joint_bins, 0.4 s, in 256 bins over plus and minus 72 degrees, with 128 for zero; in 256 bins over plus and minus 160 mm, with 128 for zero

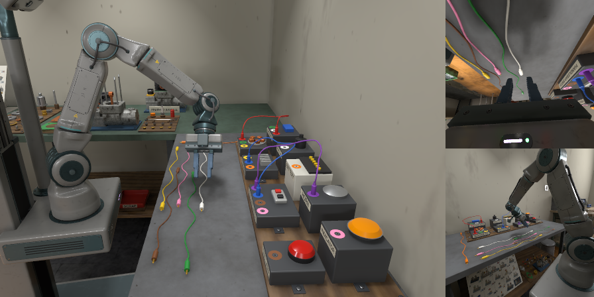R joints -23 18 -24 114 -33 64 -57, 463 -109 77, -14 -59 -79, 97 -24 1, 28. Torso joints 345. Camera 366 -942 495, 17 91 -37, 98 -19 0

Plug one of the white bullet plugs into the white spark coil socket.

124 132 128 134 117 123 136 66 128
